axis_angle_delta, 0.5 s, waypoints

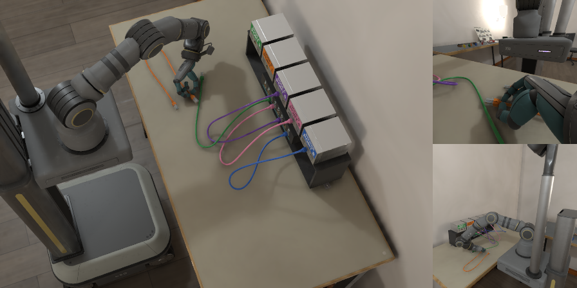R 414 68 813, 11 -71 -69, -99 -16 0, 0, tips 14 31 91, 16 46 93, 6 37 56. Base. Camera 129 -837 2351, 18 41 -89, 94 -35 2

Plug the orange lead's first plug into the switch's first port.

position: 0.3 -0.1 1.3; thumb: 0.6 2.7 -2.3; index: 0.7 -2.7 -2.8; middle: 0.0 0.1 -0.3
base: 0.0 0.1 0.0
